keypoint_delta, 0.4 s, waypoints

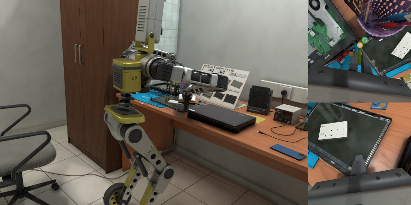R 245 548 1726, 7 78 63, 99 2 -13, 0. L 158 449 2053, 5 100 5, -10 5 -99, 10. Base. Camera 1320, 1 29 96, 100 -4 0

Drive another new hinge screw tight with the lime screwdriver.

R500502500500500500500500500 L500507501500499509498500489 B500500500
